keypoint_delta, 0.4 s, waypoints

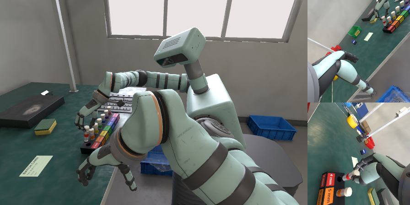R -256 377 541, -22 98 2, -71 -14 -69, 13, tips 12 25 104, 20 51 105, 5 52 105. L -87 300 237, 0 100 0, 98 0 -20, 81, tips 13 10 103, 18 -89 104, 3 -90 105. Base. Camera 494, 1 44 90, 100 -1 0

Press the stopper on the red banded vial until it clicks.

R495499497498499495517504513t501513496i499492497m500493496 L500500499500501500500501500 B500500500
